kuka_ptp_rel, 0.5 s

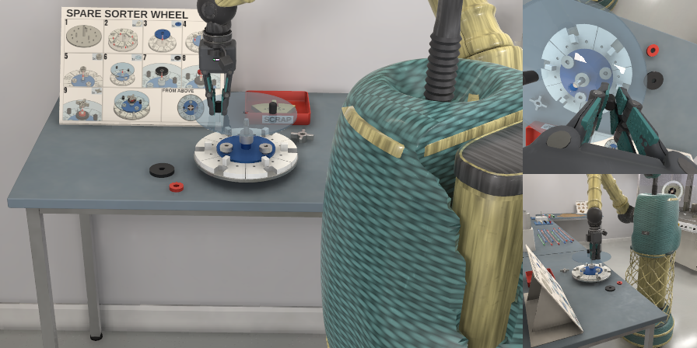R joints 139 9 22 97 -29 -49 69, 771 -107 158, -1 0 -100, 61 79 -1, 14. Torso joints 618. Base. Camera -723 932 958, 69 -54 -47, -61 -79 2

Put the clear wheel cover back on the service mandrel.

PTP_REL {A1 -0.53, A2 -0.20, A3 -0.31, A4 0.27, A5 -0.12, A6 0.89, A7 0.08}
GRIP(0.4)
